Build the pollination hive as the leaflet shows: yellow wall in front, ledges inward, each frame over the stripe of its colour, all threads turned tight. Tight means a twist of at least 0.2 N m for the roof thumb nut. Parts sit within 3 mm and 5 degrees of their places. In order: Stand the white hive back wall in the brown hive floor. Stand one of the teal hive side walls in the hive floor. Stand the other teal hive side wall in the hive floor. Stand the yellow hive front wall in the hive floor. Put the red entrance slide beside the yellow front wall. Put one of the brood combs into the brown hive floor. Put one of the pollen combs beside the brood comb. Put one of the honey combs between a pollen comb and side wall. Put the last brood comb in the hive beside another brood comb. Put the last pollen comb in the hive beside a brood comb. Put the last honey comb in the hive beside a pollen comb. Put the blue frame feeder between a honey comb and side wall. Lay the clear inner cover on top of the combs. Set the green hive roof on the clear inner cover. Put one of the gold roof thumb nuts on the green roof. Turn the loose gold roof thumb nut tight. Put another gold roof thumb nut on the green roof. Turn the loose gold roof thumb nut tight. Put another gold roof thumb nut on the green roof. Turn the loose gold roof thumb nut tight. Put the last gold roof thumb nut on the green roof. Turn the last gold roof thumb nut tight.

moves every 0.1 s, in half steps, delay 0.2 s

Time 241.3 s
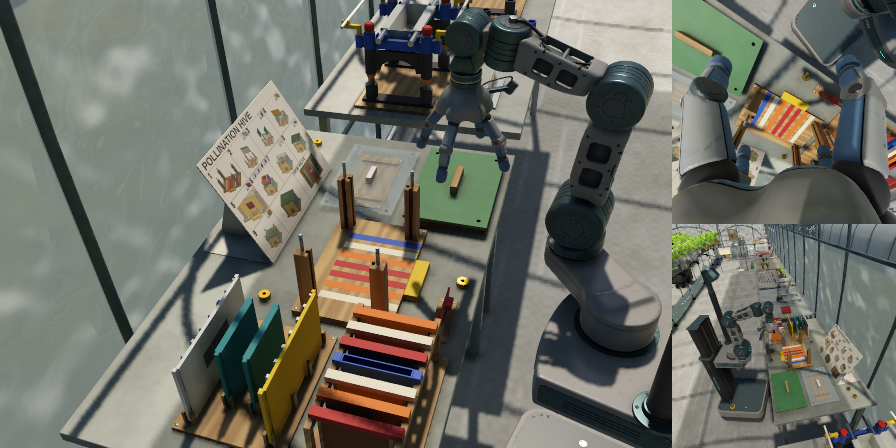C539 R555692544500600500445500416160t500407658i593500658m500593658r407500658e616646510

hold
R500494500
R500480500e500482500
R500464500e500464500
R500454500e500454500
R500454500e500456500
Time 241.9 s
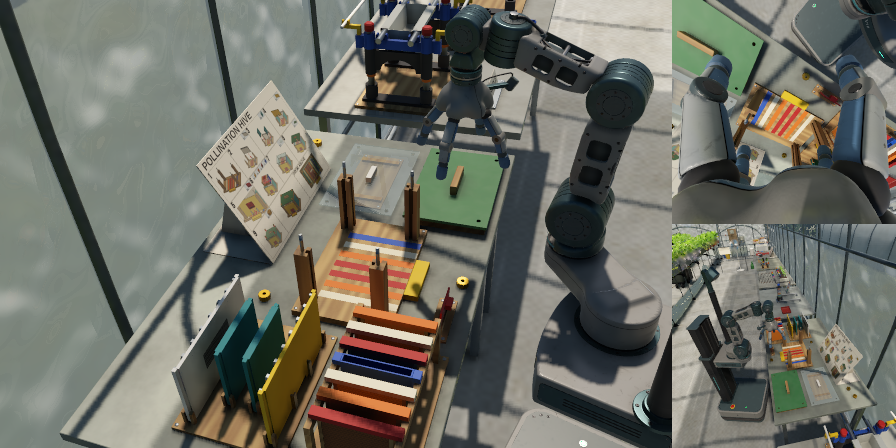C539 R555688544500600500445500416160t500407658i593500658m500593658r407500658e616642510

R500460500e500458500
R500476500e502468499
hold
hold
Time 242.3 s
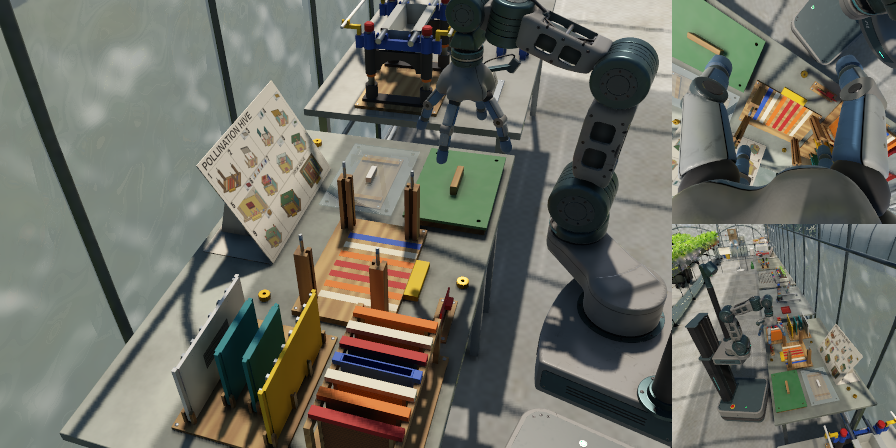C539 R555680544500600500445500416160t500407658i593500658m500593658r407500658e616633510

hold
R500498500
hold
B502500503
B508500514
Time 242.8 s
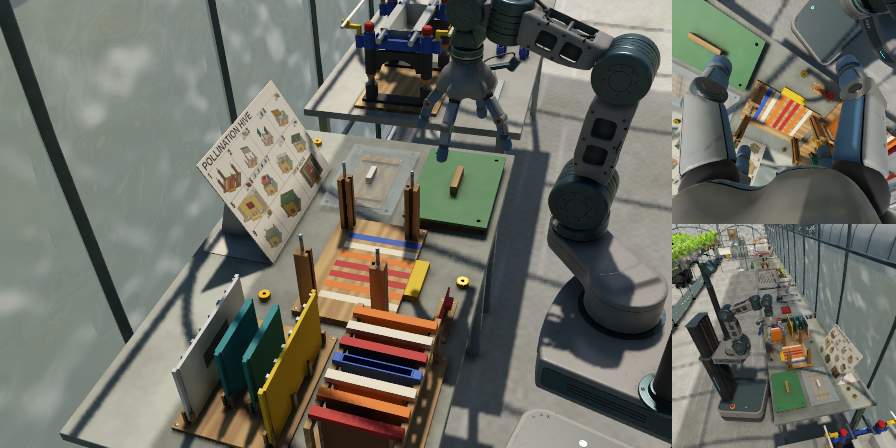C539 R555680544500600500445500416160t500407658i593500658m500593658r407500658e616633510

B516500531
R496500500 B524501547
B531502559
R497500497 B535502565
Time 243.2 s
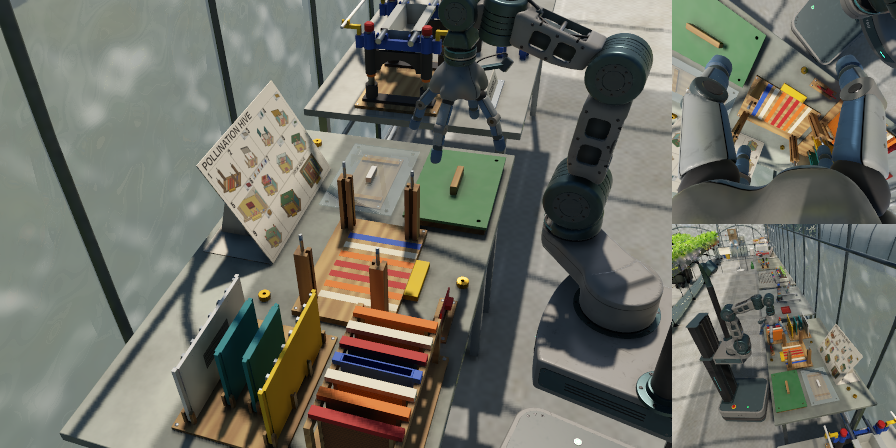C539 R547680541500600500450500413160t500407658i593500658m500593658r407500658e607633511

B536502566
B534502564
B531502558
B526501546
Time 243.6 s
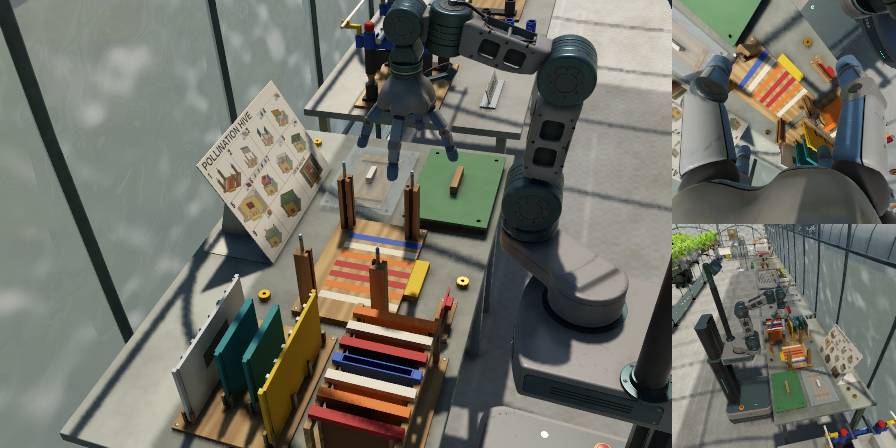C539 R519680529500600500469500405160t500407658i593500658m500593658r407500658e584633512

R501500502 B518501531
B509500516
R505498502
hold
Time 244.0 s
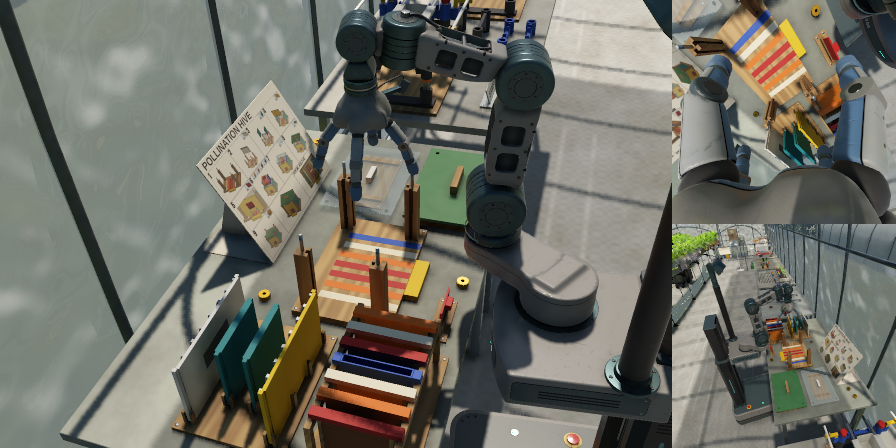C539 R503680518500600500481500402160t500407658i593500658m500593658r407500658e572633510

hold
hold
hold
R497500499t500501500i499500500m500499500r501500500
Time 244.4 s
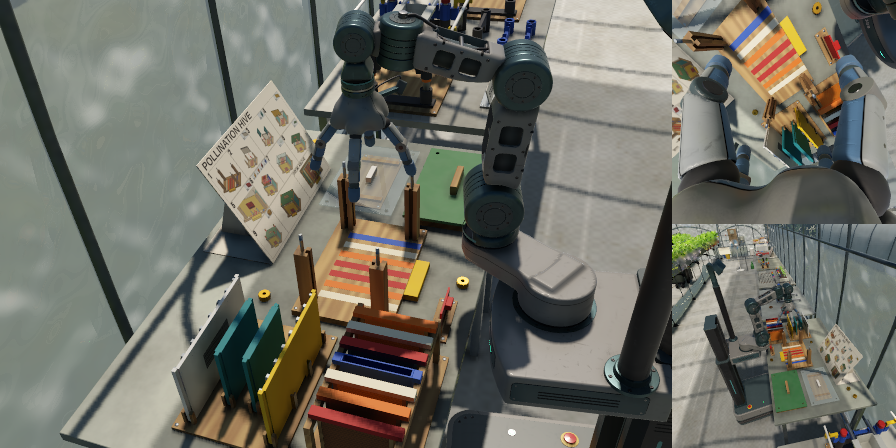C539 R503680518500600500481500402160t500407658i593500658m500593658r407500658e573633510

R487506490500504500500t500512500i488500500m500488500r512500500
R472512479500510500500
R449522465500518500500t500511500i489500500m500489500r511500500
R429530453500526500500t500510499i490500499m500490499r510500499
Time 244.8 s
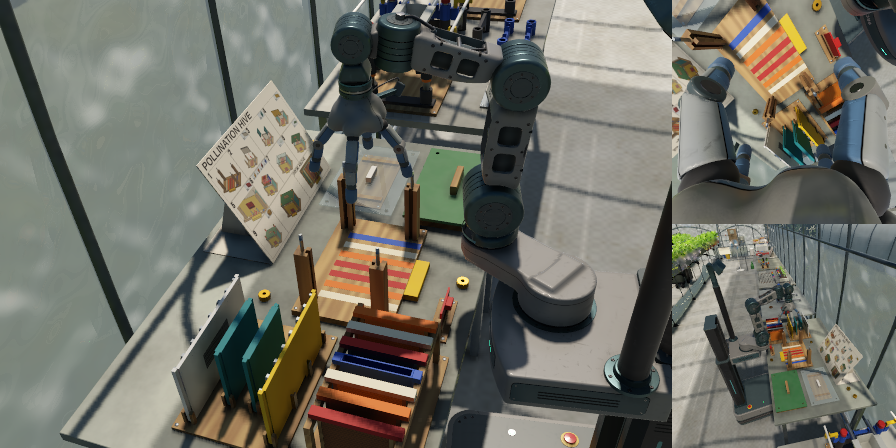C539 R501681516500600500478500402149t500416658i585500658m500585658r415500658e570633510

R417536445500528500500t500511500i489500500m500489500r511500500
R415538444501528502500t500511500i489500500m500489500r511500500
R417540445501528502500t500512500i489500500m500489500r511500500
R415540446501530502500t500511500i489500500m500489500r511500500
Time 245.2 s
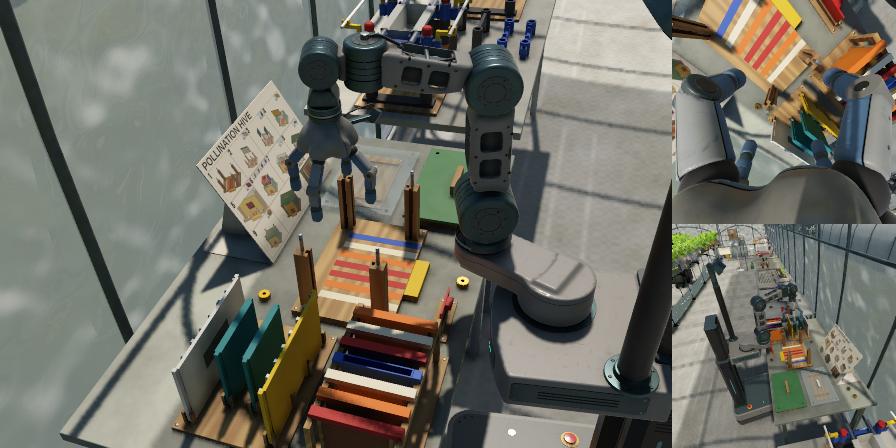C539 R484689506501600500459500409125t500429658i573500658m500573658r427500658e555633506

R415540444501530502500t500511500i489500500m500489500r511500500
R415540444499530503500t500512500i489500500m500489500r511500500
R415540446499528503500t500512500i489500500m500489500r511500500
R413540447498528501500t500512500i488500500m500489500r511500500
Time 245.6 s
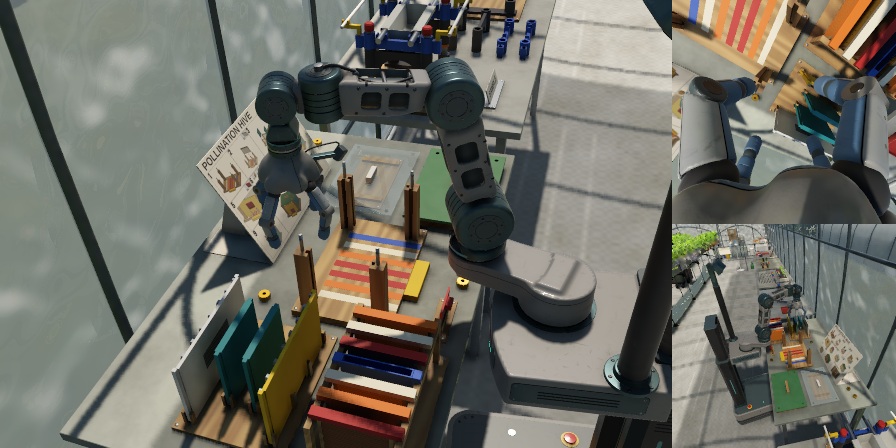C539 R466697494500600500440501420098t500443658i560500658m500560658r440500658e538636499

R413540445500528500500t500512500i488500500m500488500r512500500e415530450
R413542447501530502500t500512500i488500500m500488500r512500500e418534447
R415542444501530502500t500513500i487500500m500487500r513500500e419546451
R416542448499528503500t500513500i487500500m500487500r513500500
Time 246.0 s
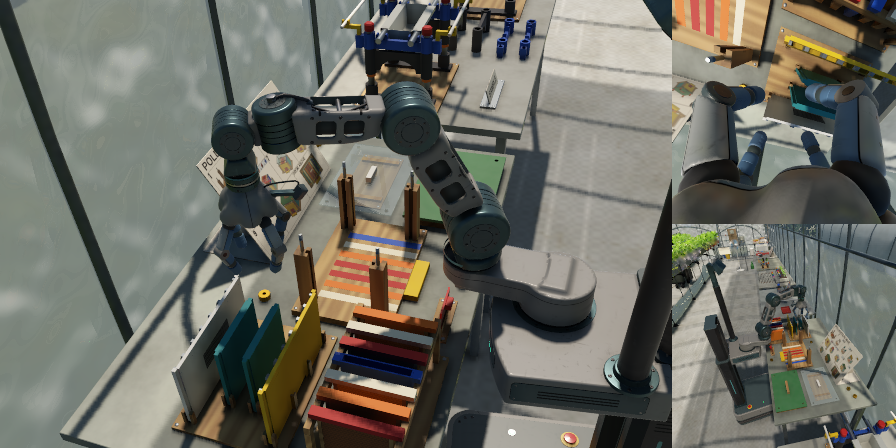C539 R448706482501600500424501435070t500458658i547500658m500547658r453500658e519643490

R417542450499528503500t500506500i487500500m500487500r513500500
R424540451501526502500t500505500i494500500m500494500r506500500
R442534463501518502500i494500499m500494499r506500499
R462524476499512503500t500507498i492500497m500492497r508500497
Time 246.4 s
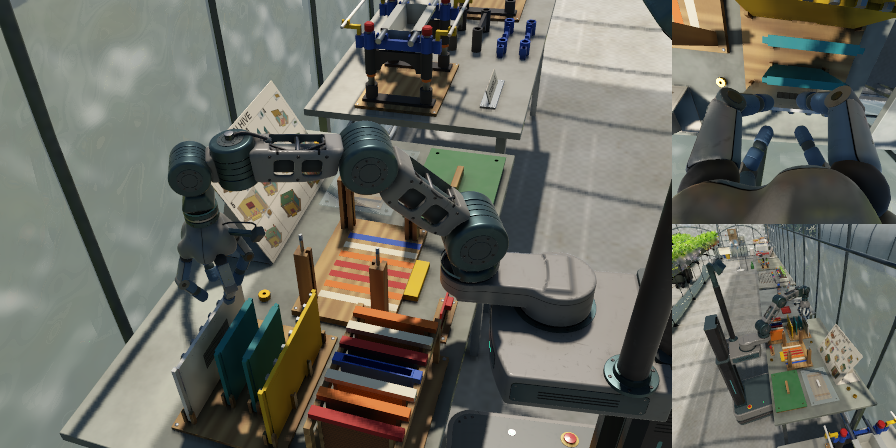C539 R431715471501600500413501452045t500469658i533500658m500533658r467500658e502657480

R482512492t500501500i497500500m500497500r503500500
Rt500499500i499500500m500499500r501500500
R499500498
hold
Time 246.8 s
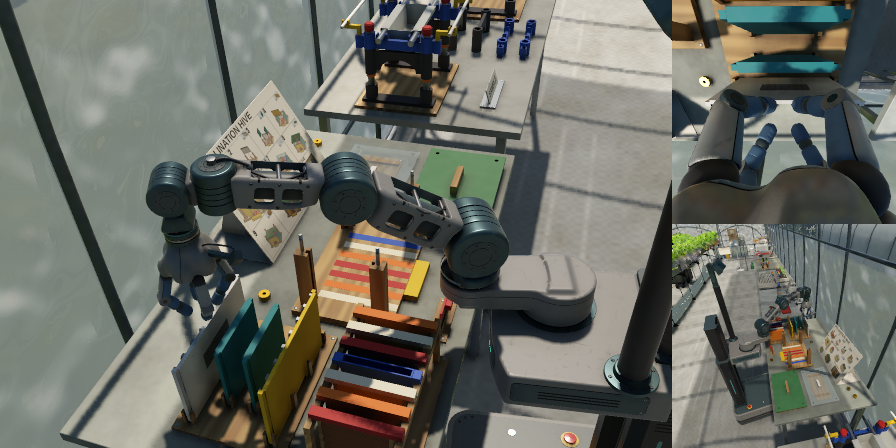C539 R426718468500600500410500456038t500472657i529500657m500529657r471500657e497663477

R500498500500500500500
hold
hold
R500512500
R502524499
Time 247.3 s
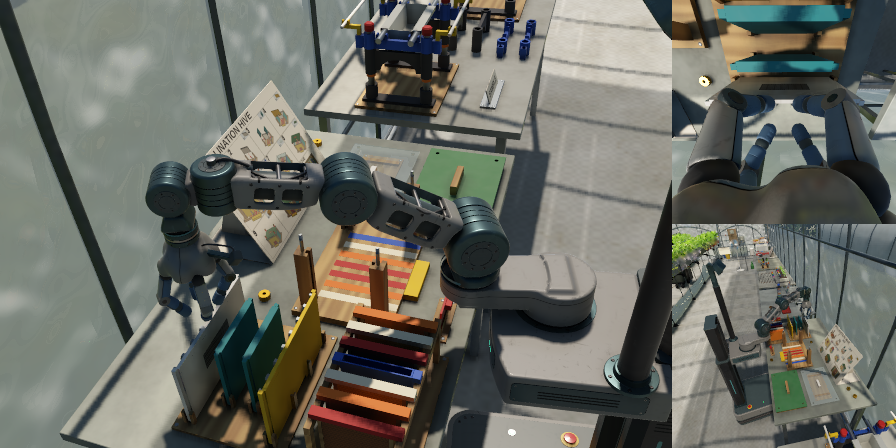C539 R426718468500600500410500456040t500471658i529500657m500529657r471500657e497663477

R502532499
R502534499
R502536499
R502536499t500506500i495500500m500495500r505500500
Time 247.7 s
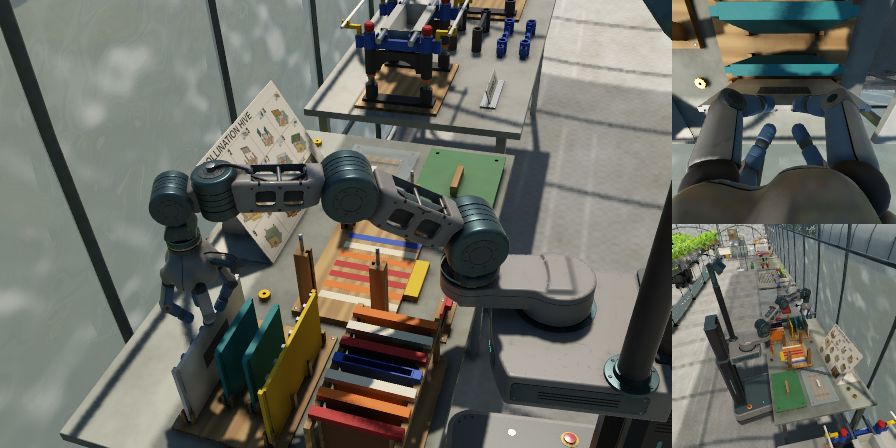C539 R426724468500600500410500456040t500471658i529500657m500529657r471500657e497662477

R502532499t500512500i489500500m500489500r511500500
R502528499t500512500i489500500m500489500r511500500
R502516499t500512500i488500500m500488500r512500500
R500506500t500505497i494500497m500493497r507500497
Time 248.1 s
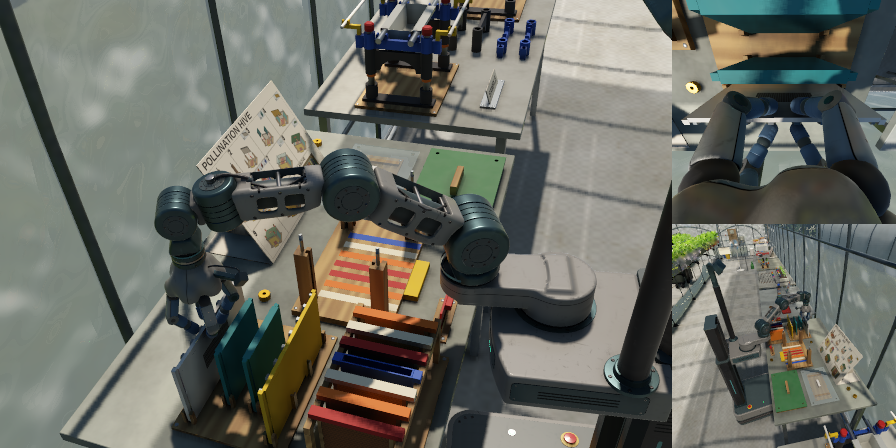C539 R426731468500600500410500456023t500480658i521500657m500522658r478500658e498662478

Rt500515490i478500486m500477486r523500486
Rt500525482i464500473m500463472r537500472
R500498500t500528481i461500470m500460469r540500469
R500482500m500462470
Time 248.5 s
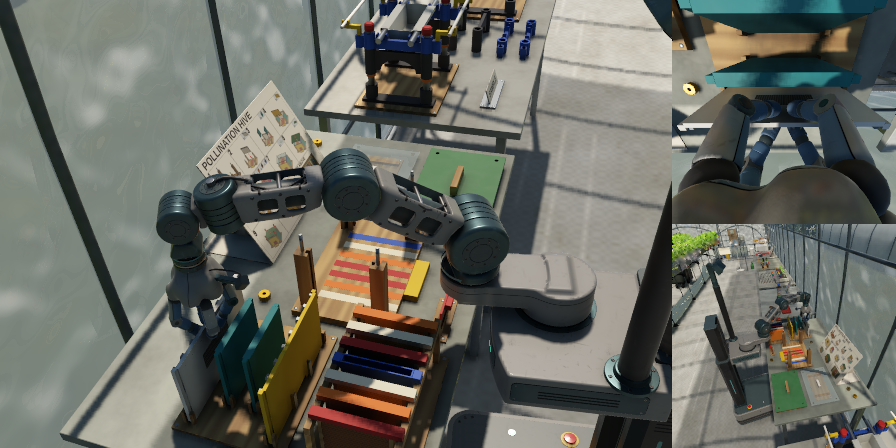C539 R426732468500600500410500456018t500482656i518500656m500519657r481500657e498662478

R500462500t500526483i463500472m500462471
R501448502
R504442505500504500500
R514444518500522500500
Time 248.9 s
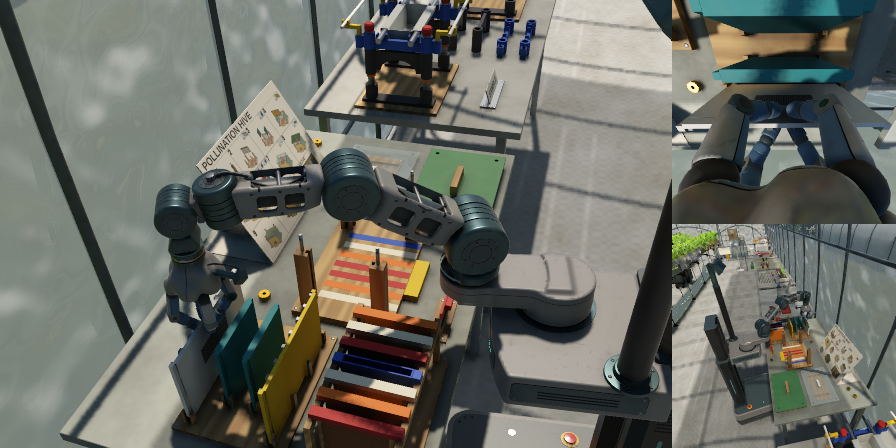C539 R426726468500600500410500456017t500482656i518500656m500519656r481500656e498662478

R526448533500540500500
R537446550500556500500
R542442556500568500500
R546440559500572500500
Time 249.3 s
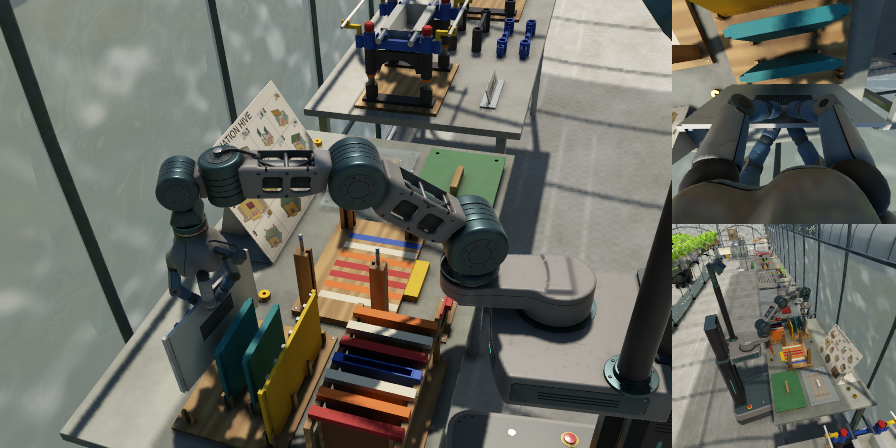C539 R431715474500600500402500481017t500482656i518500656m500519656r481500656e503655481

R546442561500572500500
R546442561499572498500
R546444561499572498500
R548446560500572500500
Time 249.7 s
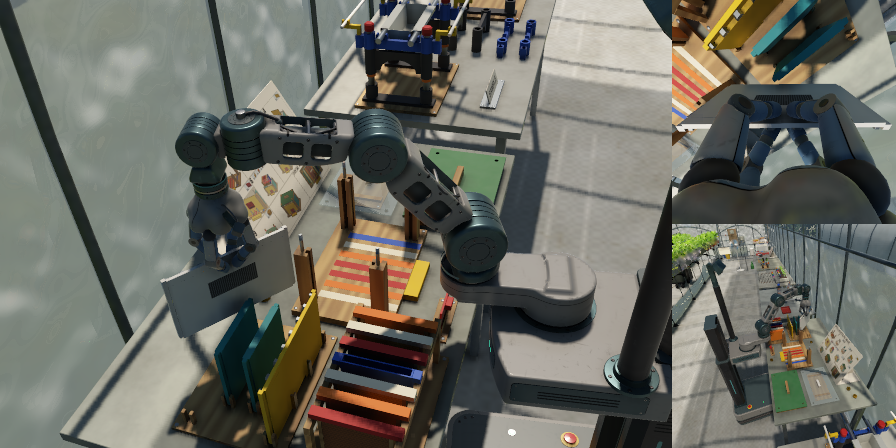C539 R440702487500600500406500534017t500482656i518500656m500519656r481500656e512647486

R548446560502572499500
R546444561501572497500
R545444562499574498500
R545444557500574500500
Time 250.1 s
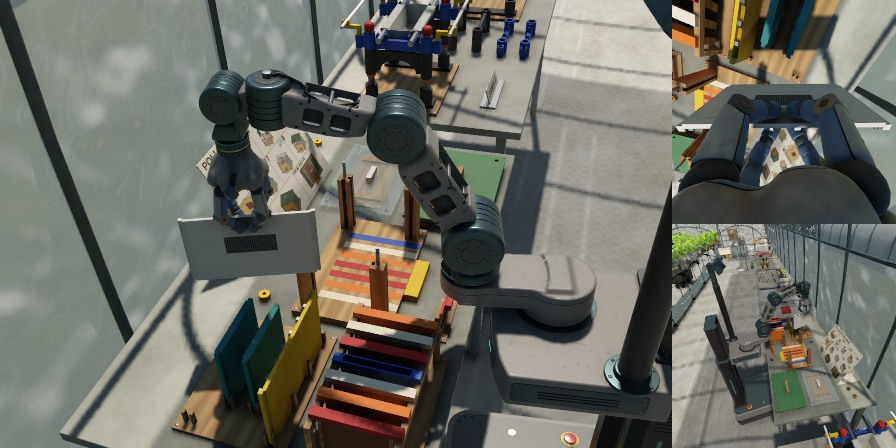C539 R450690500500600500436500577017t500482656i518500656m500519656r481500656e520641490

R546444559500572500500
R546446561500572500500
R550448564499572498500
R552452563499572498500
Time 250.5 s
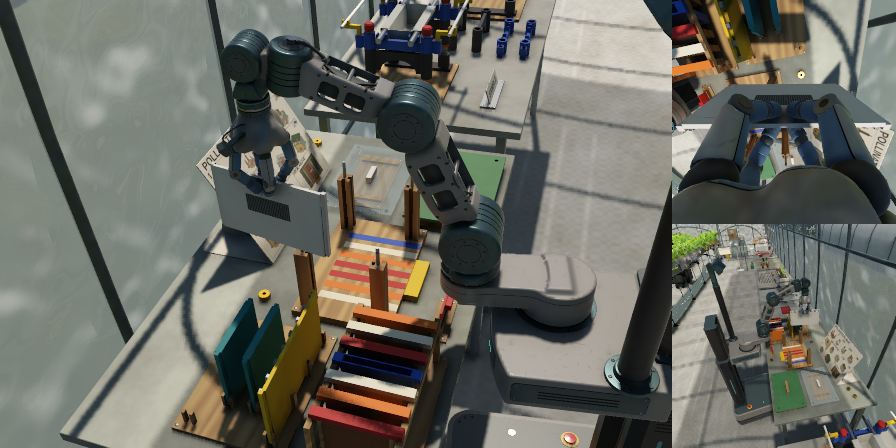C539 R460679512499600500485500599017t500482656i518500656m500519656r481500656e525639494

R550458564502572499500
R550468564502572499500
R550478564500572500500
R549494562500572500500
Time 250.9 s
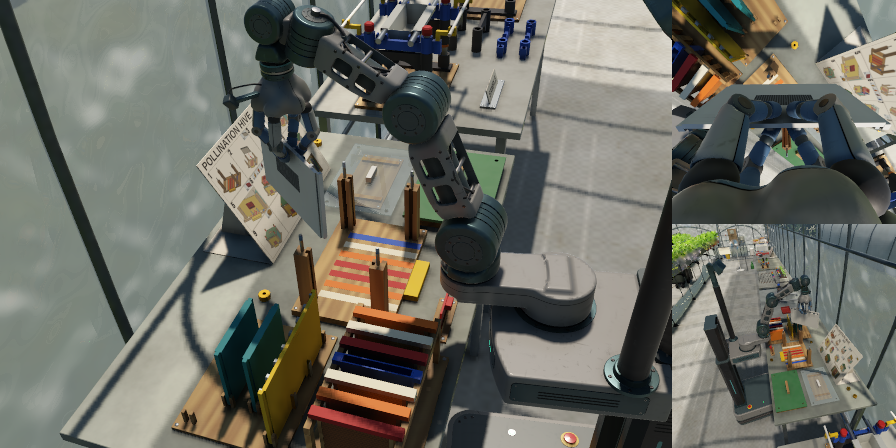C539 R471670526500600500538500593017t500482656i518500656m500519656r481500656e529638498

R546512559499572498500t500525484m499462470
R543536554499570498500
R539554547502562499500
R525564531502540499500
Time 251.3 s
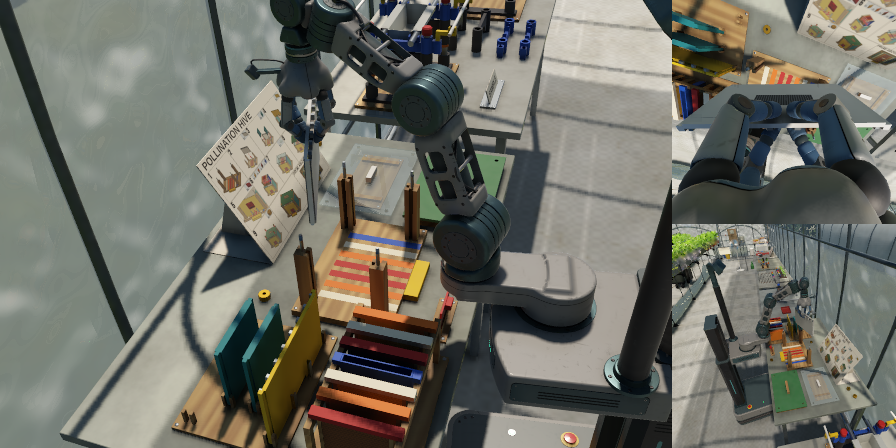C539 R481673539500600499580501560017t500482656i518500656m500519656r481500656e534637501

R512566513502518499500
R501560502
R499544498
R500522500501500502500
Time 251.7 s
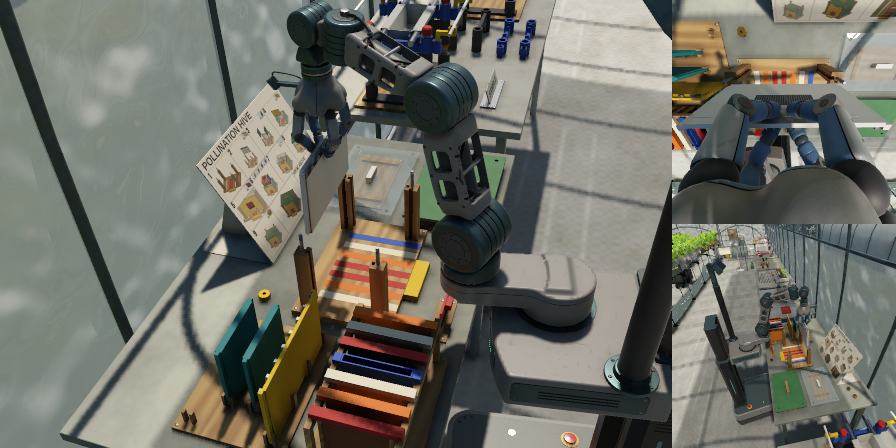C539 R484687543500600500590500544017t500482656i518500656m500519656r481500656e538635498

R500506500
hold
R502498499
hold
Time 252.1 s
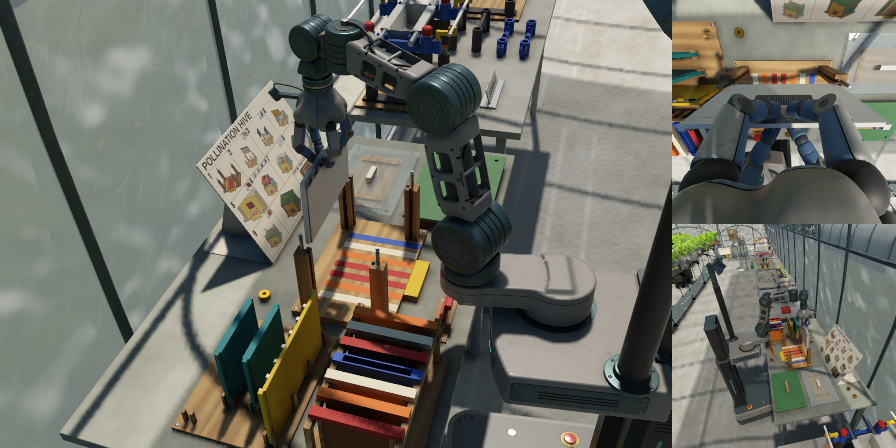C539 R484690543500600500590500543017t500482656i518500656m500519656r481500656e539635497

hold
R498498501
R494500502499500498500
R493502503497500497500
R491502504497500497500
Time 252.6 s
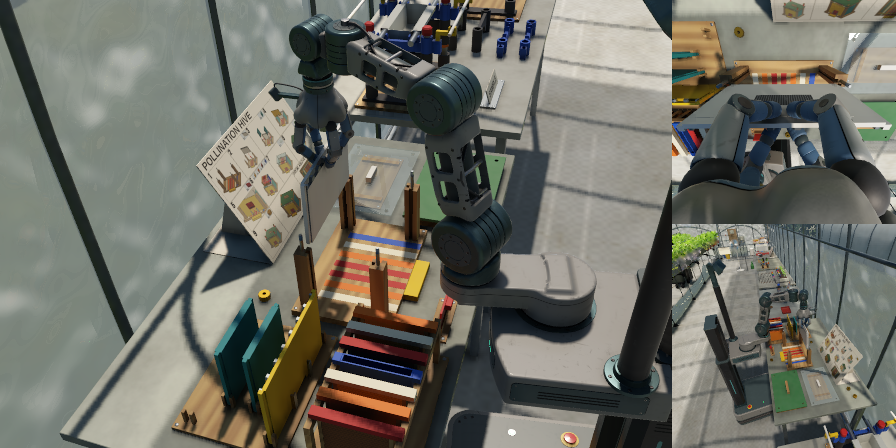C539 R484690543500600500590500544017t500482656i518500656m500519656r481500656e538635497

R488502503497500497500
R489502505
R489502505498500496500i463499472m499462470r539499469
R493504503
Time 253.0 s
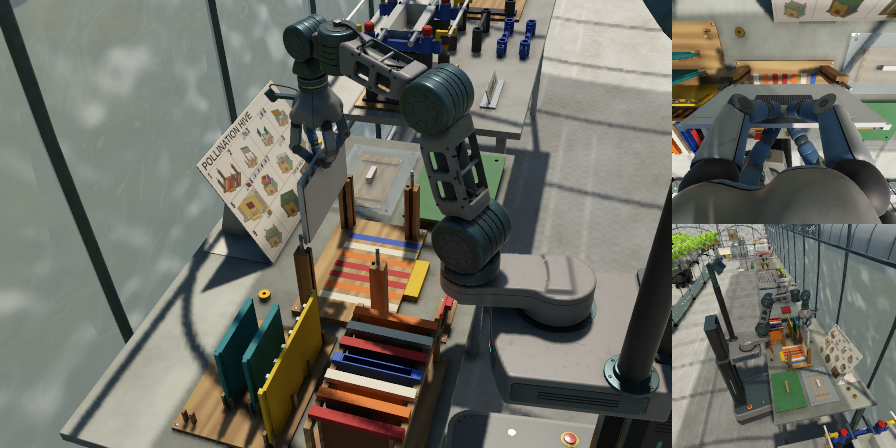C539 R482690544502600498590499544017t500482656i518500656m500519656r481500656e535637500

R494508502497500499500
R499508503
R499508503500500500500
R502508506
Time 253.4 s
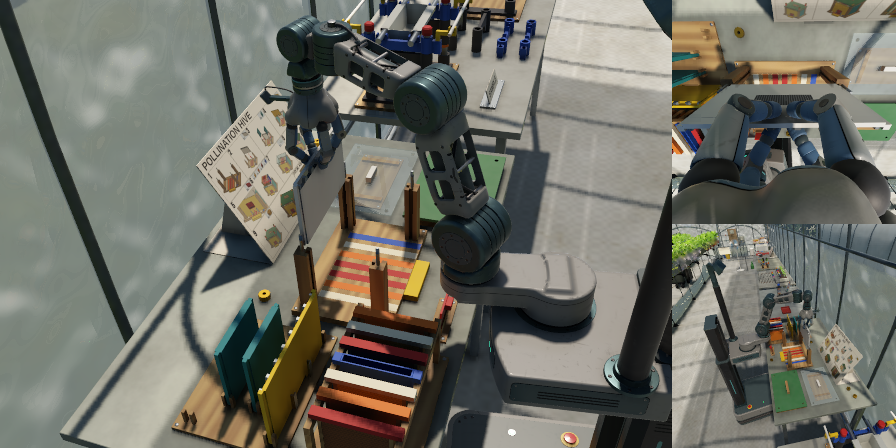C539 R480692544504600496590498543017t500482656i518500656m500519656r481500656e533638501

R504508505
R503508501
R501508497501500502500
R503508497503500503500
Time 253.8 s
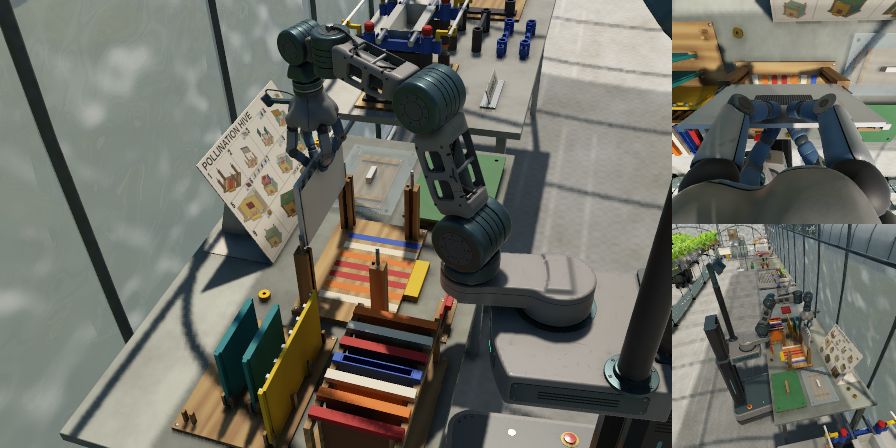C539 R481694545504600497590498543017t500482656i518500656m500519656r481500656e533637502

R504508494503500503500
hold
Rt500524485i463499472m499462470r539499469
Ri463499472m499462470r539499469
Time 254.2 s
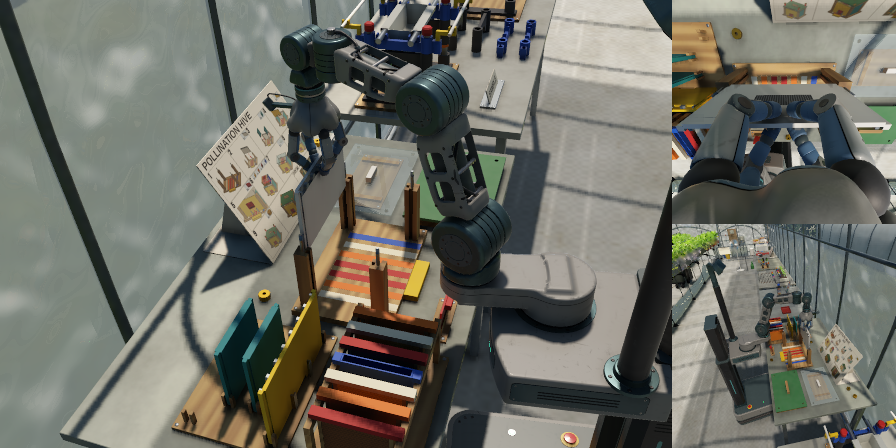C539 R481696544502600498590499543017t500482656i518500656m500519656r481500656e535637499

Ri463499472m499462470r539499469
R502500499i463499472m499462470r539499469
R503512497501500502500i463499472m499462470r539499469
R505530496503500503500i463499472m499462470r539499469
R502554495i463499472m499462470r539499469
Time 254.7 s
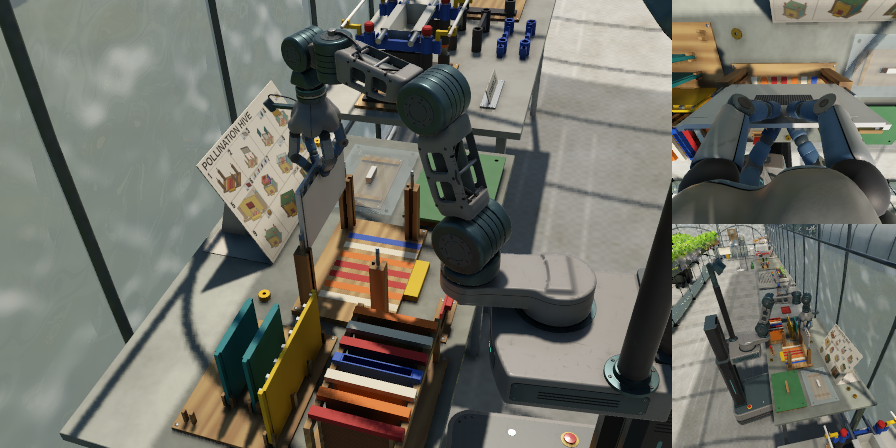C539 R481697544502600499590499543017t500482656i518500656m500519656r481500656e535636499

R499576498501500502500i463499472m499462470r539499469
R500590500i463499472m499462470r539499469
R499594498i463498472m499462470r539499469
R499586498i463498472m499462470r539499469
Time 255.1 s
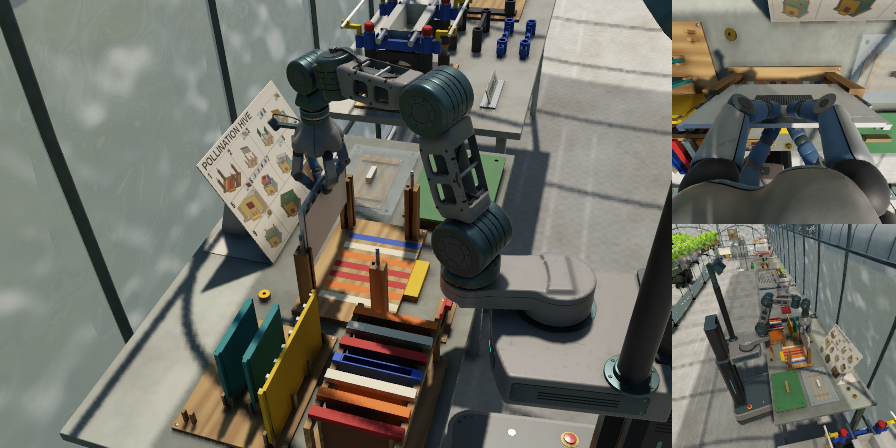C539 R481712544500600500590500543017t500482656i518500656m500519656r481500656e535637498

R499576498t500521488i468499477m499466476r534499475
R499554498t500509496i485499493m499485492r516499492
R499534498t500499500i501500500m500501500r499500500
R500516500t500497500i503500500m500503500r497500500
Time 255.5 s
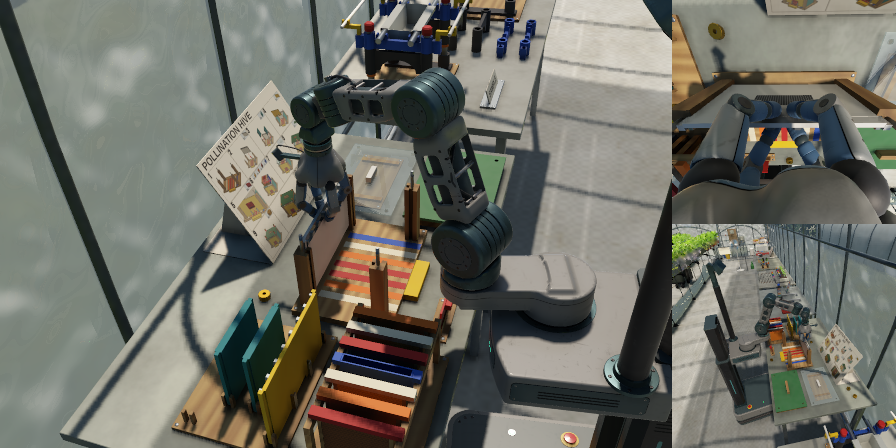C539 R481728544501600500590500543018t500482656i518500656m500519656r481500656e532638500

Rt500496500i504500500m500504500r496500500
Rt500491500i508500500m500508500r492500500
Rt500490500i510500500m500509500r491500500
Rt500493501i507500501r493500501
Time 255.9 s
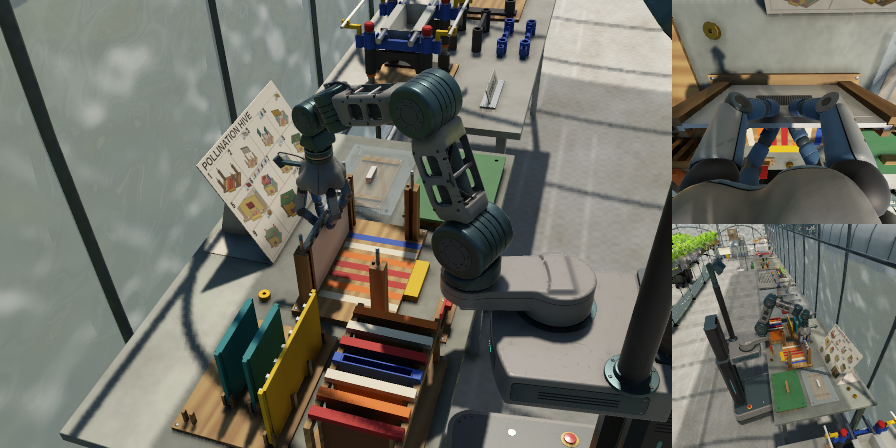C539 R481731544500600500590500543028t500477657i523500657m500524657r476500657e532639500

Rt500498501i503500501m500503501r497500501
R500484500
R499466498r501500500
R498442494501498502500m500499500
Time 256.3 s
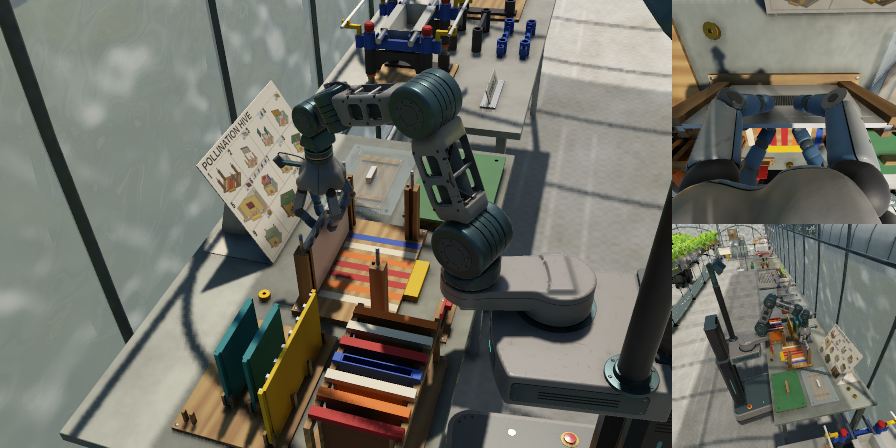C539 R481729544500600500590500543041t500470658i530500658m500530657r470500658e532638500

R493424488500494500500
R480422463500480500500
R467436434500464500500
R456452412499452498500
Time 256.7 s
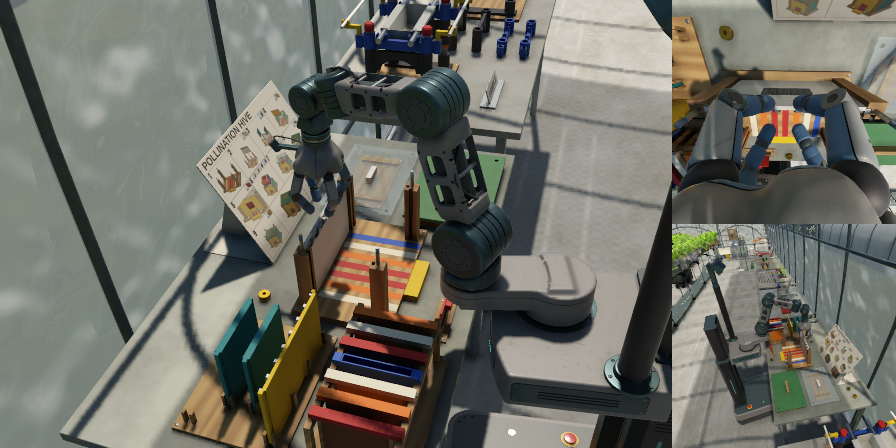C539 R479715540500600500587500549040t500471658i530500658m500530658r470500658e535636496

R452466403499448498500
R449476402500446500500
R451482401500446500500
R450488399500446500500
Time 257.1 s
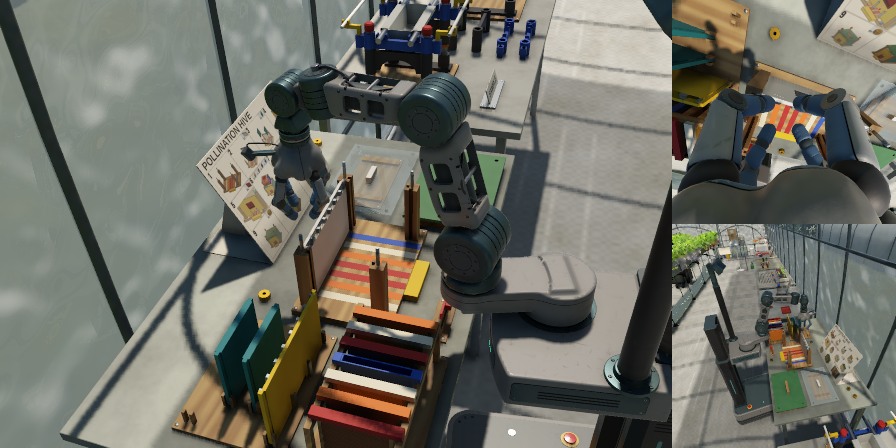C539 R469707521500600500563500577040t500471658i530500658m500530658r470500658e534636488

R448494400498446501500
R448500400498446501500
R450510399500446500500
R450516399500448500500
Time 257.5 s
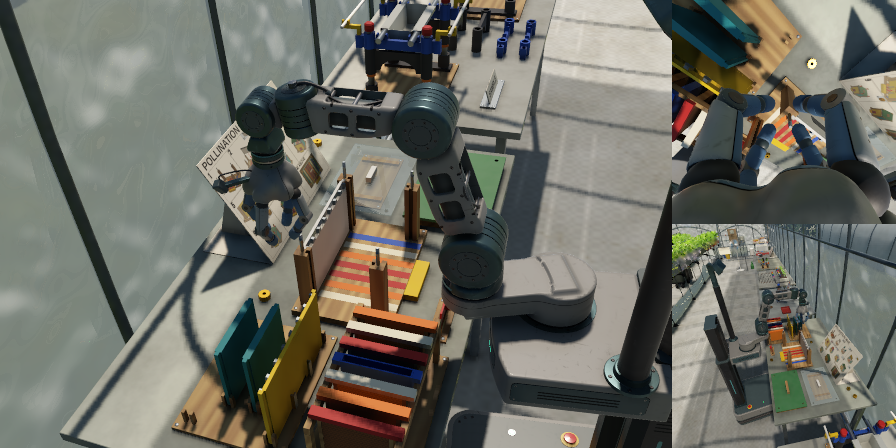C539 R459705499500600500528500596040t500471658i530500658m500530658r470500658e529637482

R449518402500448500500
R450522404498448501500
R450528404498448501500
R454536409498452501500
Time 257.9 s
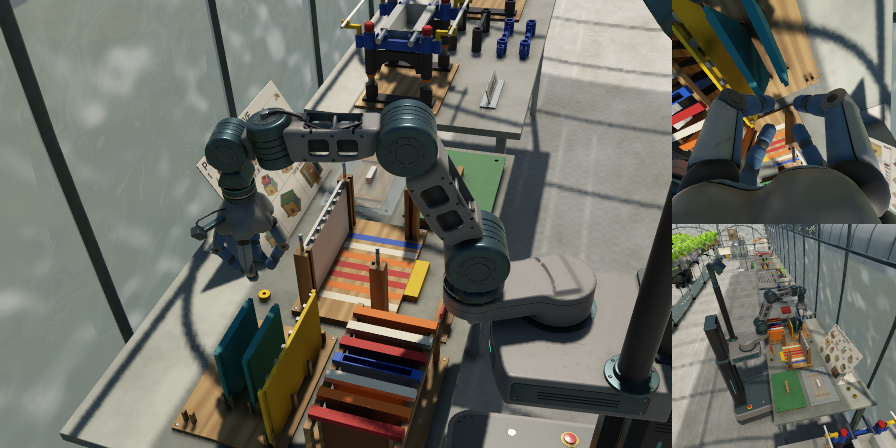C539 R448709478500600500489500599040t500471658i530500658m500530658r470500658e520641475

R457546416500456500500
R470548441501470502500
R485544467499484503500
R495526489
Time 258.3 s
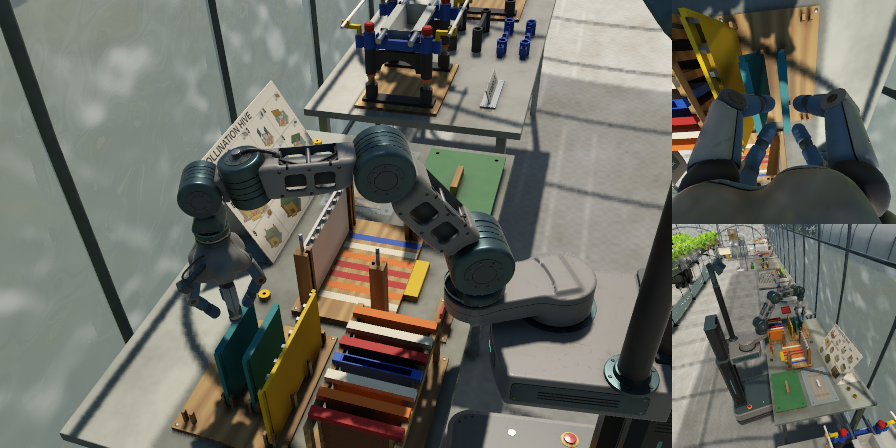C539 R439718461501600501459500591040t500471658i530500658m500530658r470500658e510648467

R497508499498498501500
hold
R501500502
hold
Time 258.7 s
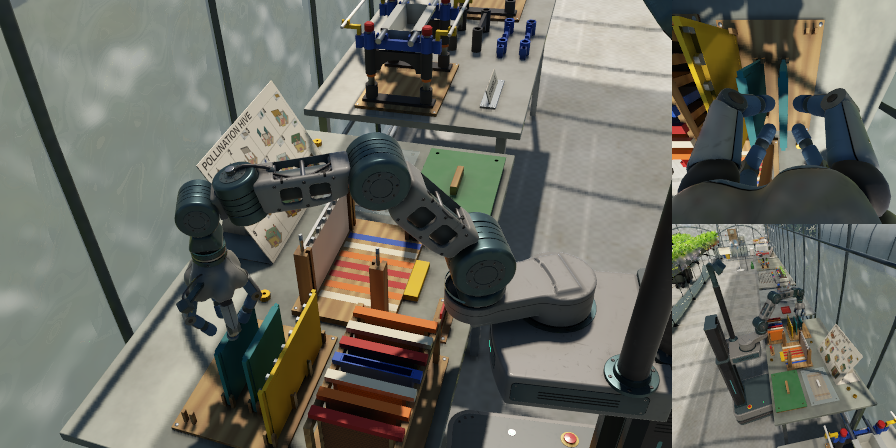C539 R438722459500600500456500590040t500471658i530500658m500530658r470500658e509649467

R501510502
R500522500
R500532500
R500536500t500504500i496500500m500496500r504500500
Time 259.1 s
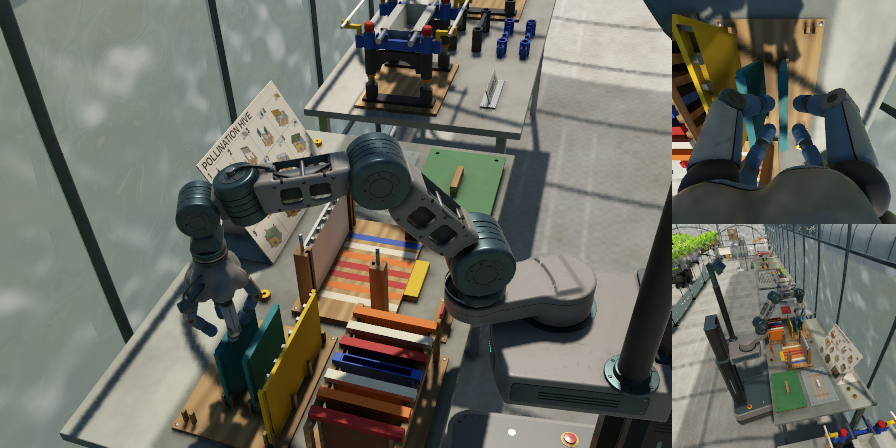C539 R438724459500600500456500590040t500471658i530500658m500530658r470500658e509649467

R500536500t500512500i488500500m500488500r512500500
R500532500t500512500i488500500m500488500r512500500
R501520502t500513500i487500500m500488500r513500500
R501508502t500503498i495500497m500495497r504500497
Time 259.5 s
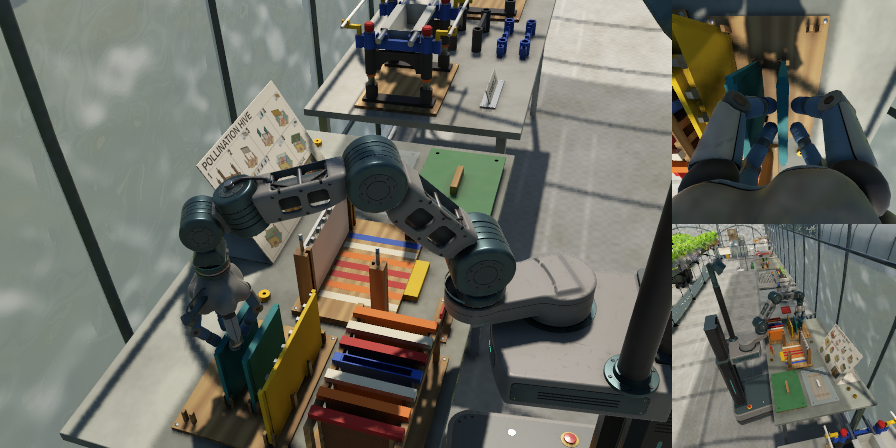C539 R438731459500600500456500590023t500479658i522500658m500522658r478500658e508650467

Rt500513491i478500486m500479487r520500487
Rt500523483i464500473m500465474r534500474
R500500500t500527481i460500468m500460469r539500469
R500486500t500526483i461500470m500462471r538500471
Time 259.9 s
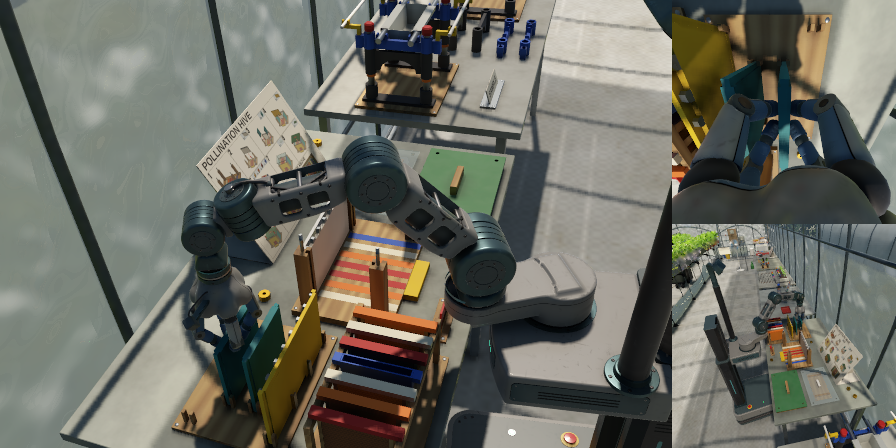C539 R438732459500600500456500590018t500481656i519500657m500519657r481500656e508650467

R500468500i462500471r537500472
R501450502
R502440504
R509440516500496500500
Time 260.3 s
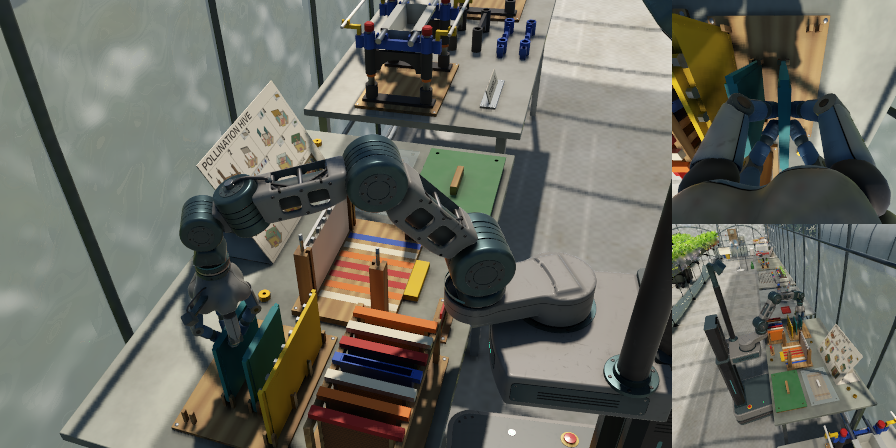C539 R438727459500600500456500590017t500482656i519500656m500518656r482500656e509649467

R519442536500492500500
R529436555500490500500
R534430568500488500500
R538428573502484499500
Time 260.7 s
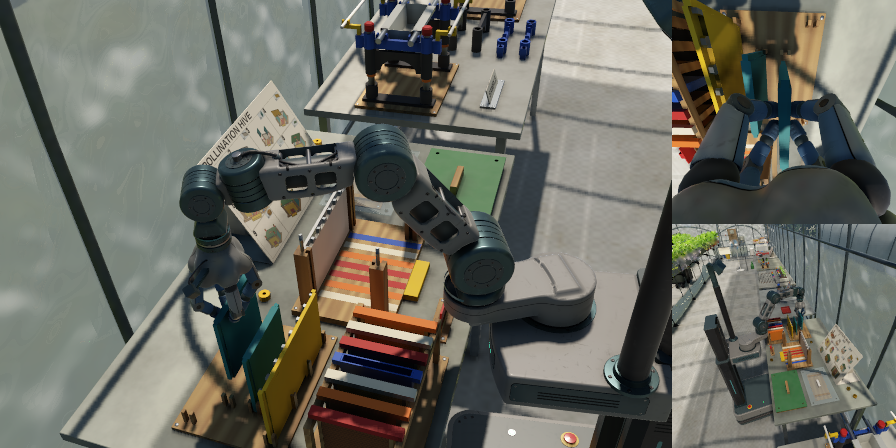C539 R442714466500600500452500588017t500482656i519500656m500518656r482500656e514645471

R540428577502484499500
R541428574499484498500
R542430576499482498500
R542432576499480498500
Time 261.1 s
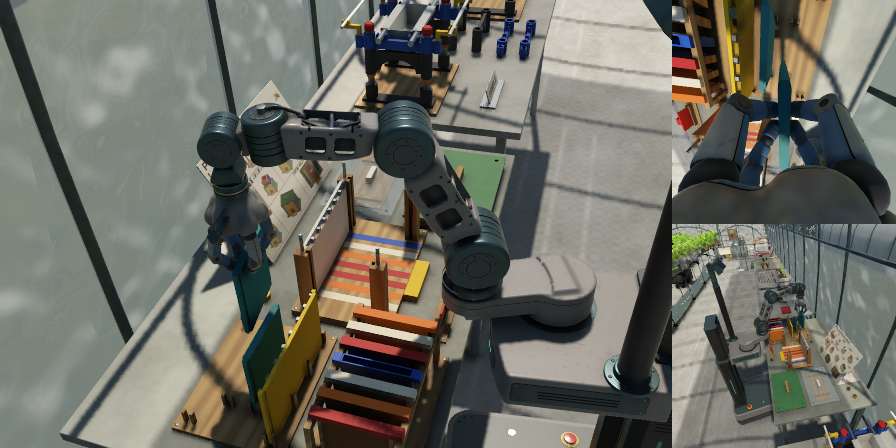C539 R450698482499600500442500582017t500482656i519500656m500518656r482500656e522640479

R544432575499480498500
R548438575500476500500
R552444580502470499500
R560452579501462497500
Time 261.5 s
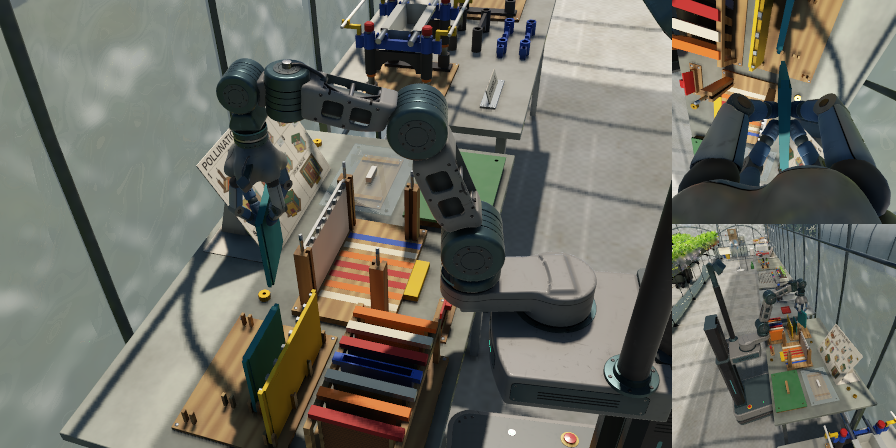C539 R460684498499600500430500571017t500482656i519500656m500518656r482500656e529637486

R565460579501456497500
R567466579500454500500
R568470582500454500500
R568472582500456500500
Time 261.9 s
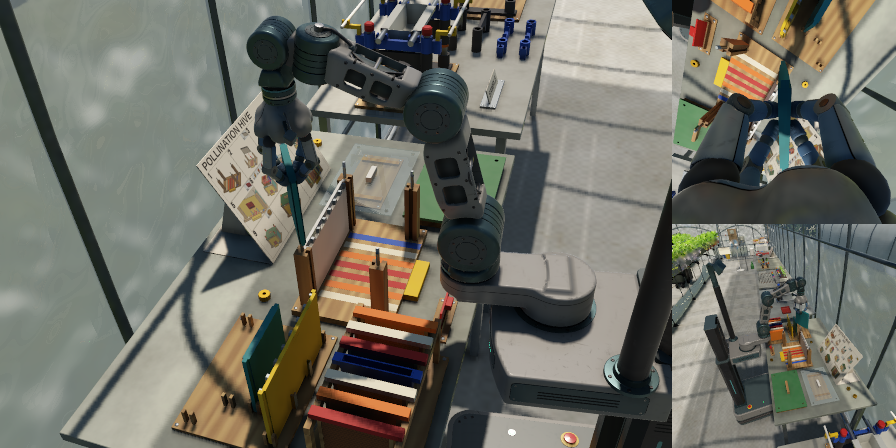C539 R473675515499600500412500547017t500482656i519500656m500518656r482500656e538635494

R566474583501456497500
R568476582501456497500
R567480585502456499500
R569486584500456500500t500524485m500462471
